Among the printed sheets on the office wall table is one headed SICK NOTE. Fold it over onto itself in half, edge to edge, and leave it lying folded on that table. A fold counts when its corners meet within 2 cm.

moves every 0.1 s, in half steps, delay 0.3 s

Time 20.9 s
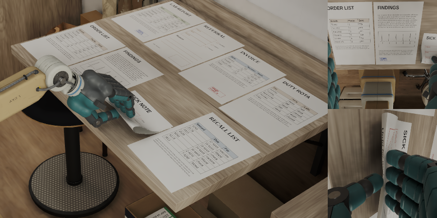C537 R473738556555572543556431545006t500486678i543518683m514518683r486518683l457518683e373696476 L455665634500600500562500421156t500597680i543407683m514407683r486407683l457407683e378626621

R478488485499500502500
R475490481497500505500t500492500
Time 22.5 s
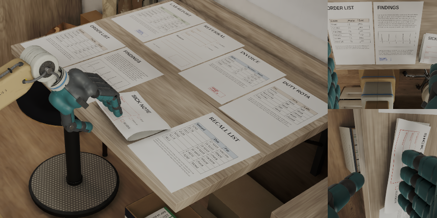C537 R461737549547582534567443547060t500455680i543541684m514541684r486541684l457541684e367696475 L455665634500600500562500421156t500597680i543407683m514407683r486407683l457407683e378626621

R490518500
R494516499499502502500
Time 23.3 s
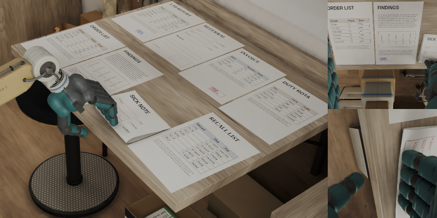C537 R458746552543586526574450544060t500455680i543541684m514541684r486541684l457541684e363699486 L455665634500600500562500421156t500597680i543407683m514407683r486407683l457407683e378626621

hold
Ri500499500m500499500r500499500l500499500
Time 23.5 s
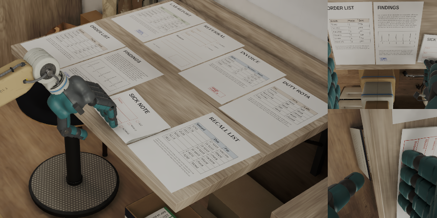C537 R458747552543586526574449544060t500455680i543541684m514541684r486541684l457541684e363699486 L455665634500600500562500421156t500597680i543407683m514407683r486407683l457407683e378626621

R496496499
R496486499
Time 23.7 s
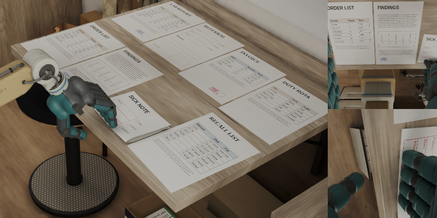C537 R457748552544586526574449544061t500455680i543542683m514542683r486542683l457542683e362698486 L455665634500600500562500421156t500597680i543407683m514407683r486407683l457407683e378626621

R493470498500500498500
R491456496501500496500
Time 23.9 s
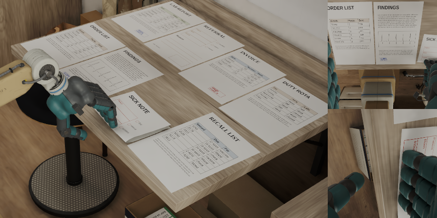C537 R457748552544586526574449544061t500455680i543542683m514542683r486542683l457542683e362698486 L455665634500600500562500421156t500597680i543407683m514407683r486407683l457407683e378626621

R486452493503498495500
R480448486503496495500
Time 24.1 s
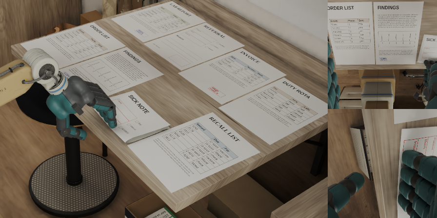C537 R457747552543586526574450544060t500455680i543541684m514541684r486541684l457541684e362698485 L455665634500600500562500421156t500597680i543407683m514407683r486407683l457407683e378626621

R474444479505492495500
R467440475504490493500
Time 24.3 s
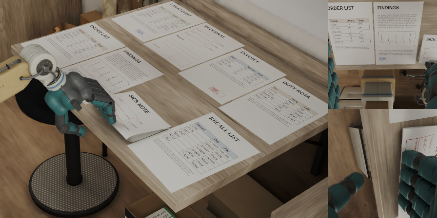C537 R456742551545586526573448544060t500455680i543541684m514541684r486541684l457541684e361698485 L455665634500600500562500421156t500597680i543407683m514407683r486407683l457407683e378626621

R460440472504488493500
R458438469506488492500
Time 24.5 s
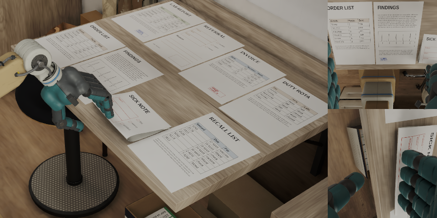C537 R455737550546584528572446544060t500455680i543541684m514541684r486541684l457541684e360698482 L455665634500600500562500421156t500597680i543407683m514407683r486407683l457407683e378626621

R462444472506488492500
R478466485
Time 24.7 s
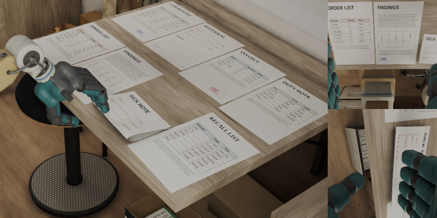C537 R451731547547583531569444546060t500455680i543541684m514541684r486541684l457541684e357696477 L455665634500600500562500421156t500597680i543407683m514407683r486407683l457407683e378626621

hold
R499498502
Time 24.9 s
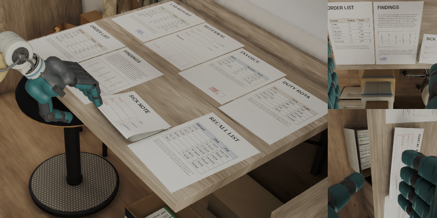C537 R447724544548580535565441548060t500455680i543541684m514541684r486541684l457541684e355694469 L455665634500600500562500421156t500597680i543407683m514407683r486407683l457407683e378626621

hold
hold
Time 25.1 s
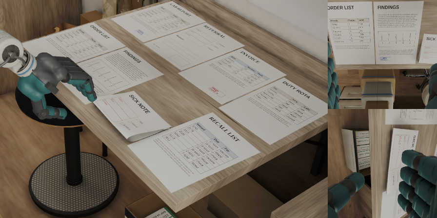C537 R444720542548579538562439549060t500455680i543541684m514541684r486541684l457541684e354691464 L455665634500600500562500421156t500597680i543407683m514407683r486407683l457407683e378626621

hold
hold
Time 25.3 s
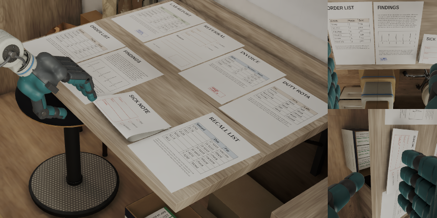C537 R445720542548579538562439549060t500455680i543541684m514541684r486541684l457541684e354692464 L455665634500600500562500421156t500597680i543407683m514407683r486407683l457407683e378626621

hold
hold
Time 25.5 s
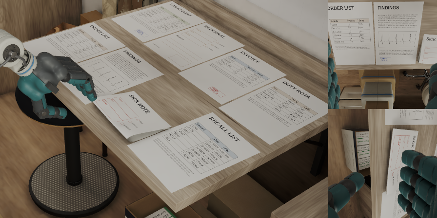C537 R444720542548579538562439549060t500455680i543541684m514541684r486541684l457541684e354691464 L455665634500600500562500421156t500597680i543407683m514407683r486407683l457407683e378626621

hold
hold
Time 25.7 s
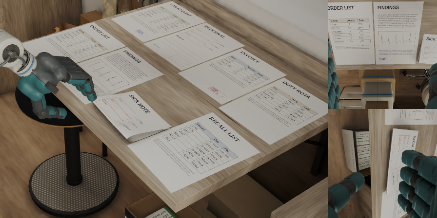C537 R444720542548579538562439549060t500455680i543541684m514541684r486541684l457541684e354691464 L455665634500600500562500421156t500597680i543407683m514407683r486407683l457407683e378626621

hold
hold
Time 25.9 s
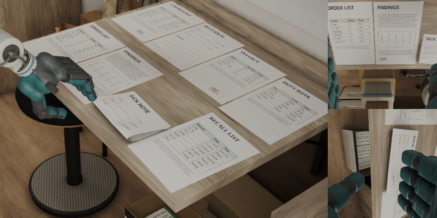C537 R444720542548579538562439549060t500455680i543541684m514541684r486541684l457541684e354691464 L455665634500600500562500421156t500597680i543407683m514407683r486407683l457407683e378626621

hold
hold
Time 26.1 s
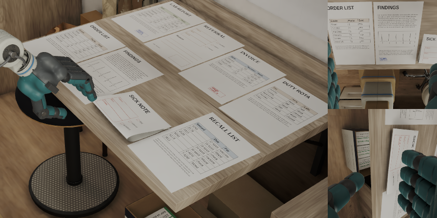C537 R444720542548579538562439549060t500455680i543541684m514541684r486541684l457541684e354691464 L455665634500600500562500421156t500597680i543407683m514407683r486407683l457407683e378626621

hold
hold
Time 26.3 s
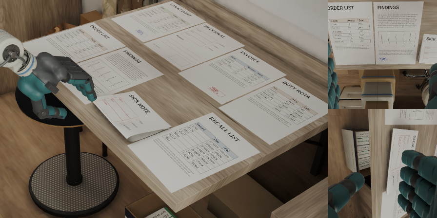C537 R444720542548579538562439549060t500455680i543541684m514541684r486541684l457541684e354691464 L455665634500600500562500421156t500597680i543407683m514407683r486407683l457407683e378626621

done
